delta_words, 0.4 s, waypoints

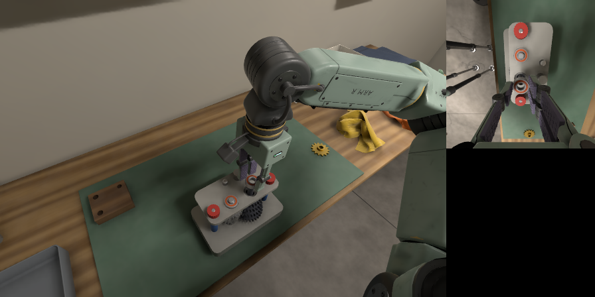R 69 393 263, 0 100 0, -54 0 84, 30. Base. Camera 1421, 1 75 66, 100 -1 0

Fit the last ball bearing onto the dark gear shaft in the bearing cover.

R down 3 tipaway 0 close 10 B500500500
